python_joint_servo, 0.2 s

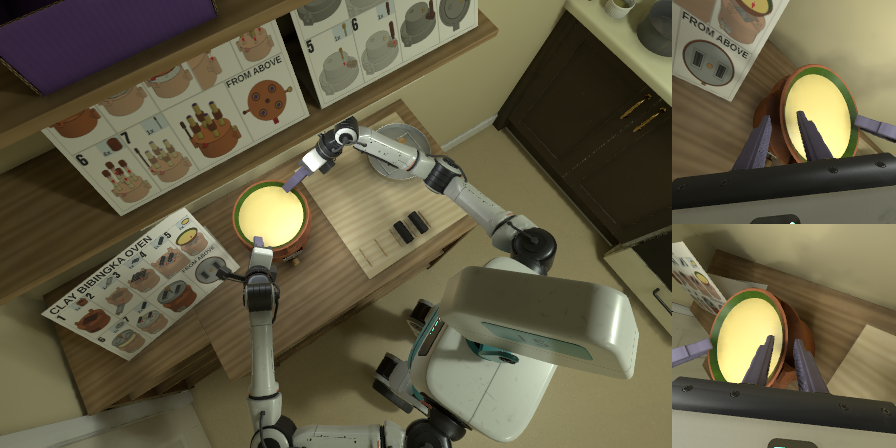R joints 66 22 -37 66 -110 80 29, 678 -112 179, 37 55 -75, 6 -82 -57, 32. L joints 79 38 -72 92 -110 61 77, 640 101 180, 54 -39 -75, 22 -79 57, 42. Torso joints 383. Base. Camera 293 207 1229, 18 -26 -95, -82 -57 0
right.servo_j([1.157, 0.390, -0.643, 1.149, -1.921, 1.396, 0.515])
right.gripper.move(0.032)
left.servo_j([1.384, 0.671, -1.258, 1.601, -1.913, 1.066, 1.336])
left.gripper.move(0.042)
torso.move(0.383)
base.move(0.000, 0.000, 0.000)

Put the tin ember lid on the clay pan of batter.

right.servo_j([1.158, 0.390, -0.643, 1.149, -1.920, 1.398, 0.515])
left.servo_j([1.381, 0.672, -1.257, 1.602, -1.911, 1.066, 1.338])
left.gripper.move(0.043)
